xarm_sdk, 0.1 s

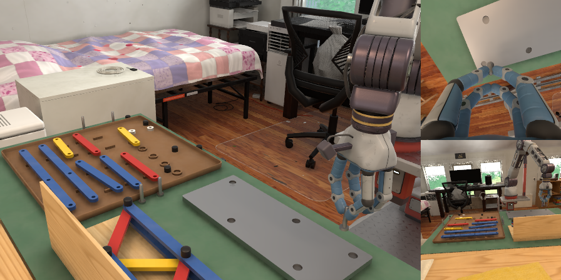R 804 193 104, 0 -1 -100, -27 -96 1, 3, tips 18 -9 147, 18 10 147, -18 6 146, -18 -6 146. Base. Camera 1381 514 508, -57 -71 -42, -78 62 1
arm.set_servo_cartesian([804.1, 193.1, 103.6, 179.6, 0.1, -15.6])
arm.set_gripper_position(19)
arm.move_thumb(18.4, -9.1, 146.7)
arm.move_index(18.4, 9.7, 147.1)
arm.move_middle(-18.4, 5.9, 145.8)
arm.move_ring(-18.4, -5.5, 145.7)
base.move(0.0, 0.0, 0.0)

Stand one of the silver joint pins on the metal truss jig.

arm.set_servo_cartesian([801.6, 212.0, 88.6, 180.0, 0.2, -15.6])
arm.set_gripper_position(0)
arm.move_thumb(18.4, -0.3, 143.0)
arm.move_index(18.4, -4.1, 141.1)
arm.move_middle(-18.4, -4.4, 141.1)
arm.move_ring(-18.4, 4.4, 141.1)
